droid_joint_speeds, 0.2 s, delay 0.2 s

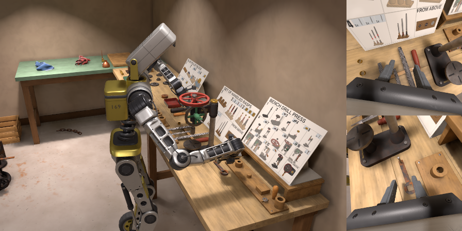R joints 36 35 -31 76 -100 90 -77, 477 -201 72, -8 58 -81, 100 8 -4, 40. L joints 101 71 -119 138 -133 56 63, 391 212 173, 51 -17 -84, -31 -95 0, 50. Torso joints 464. Base. Camera 14 -1520 1005, 13 89 -44, 99 -14 1

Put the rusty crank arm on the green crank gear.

[0.02, -0.03, -0.06, -0.02, -0.07, -0.01, -0.07, 0.64, 0.00, 0.00, 0.00, 0.00, 0.00, 0.00, 0.00, 0.54, 0.000, 0.000, 0.000, 0.00]
